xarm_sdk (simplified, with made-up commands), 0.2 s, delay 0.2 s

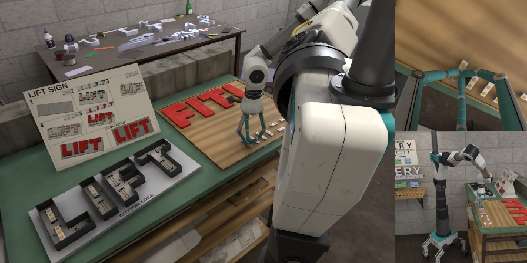R 143 -471 884, 0 0 -100, -62 -78 0, 5, tips 0 -11 198, 5 5 198, -7 5 198. Base. Camera 98 352 1549, 23 -76 -60, -96 -27 -3
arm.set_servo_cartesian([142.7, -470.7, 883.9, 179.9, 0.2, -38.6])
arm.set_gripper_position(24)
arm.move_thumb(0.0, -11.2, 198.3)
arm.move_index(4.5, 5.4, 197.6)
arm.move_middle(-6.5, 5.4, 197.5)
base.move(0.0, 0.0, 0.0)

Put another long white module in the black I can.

arm.set_servo_cartesian([142.4, -469.9, 903.0, 179.9, 0.2, -38.6])
arm.set_gripper_position(0)
arm.move_thumb(0.0, -4.0, 195.9)
arm.move_index(-1.4, -0.4, 194.6)
arm.move_middle(-1.5, 0.8, 195.5)
base.move(0.0, 0.2, 0.0)
